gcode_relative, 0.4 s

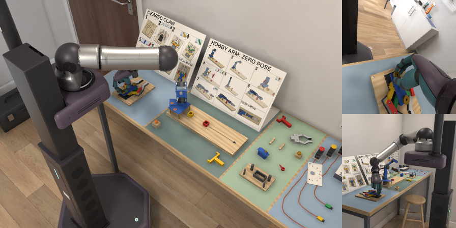R 354 117 53, 0 -1 -100, -67 74 -1, 15, tips 15 32 124, 23 62 125, 6 62 124, -10 41 57, -22 41 52. Base. Camera -446 -994 1248, 50 49 -72, 67 -74 -3

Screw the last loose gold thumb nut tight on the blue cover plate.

G91 G1 X-1.7 Y-0.2 Z-1.1 A0.1 B0.3 C-34.8 S0.2
M100 (thumb) -1.2 -0.8 -0.7
M100 (ring) -0.9 1.1 -0.9
M100 (little) -0.4 1.3 -1.2
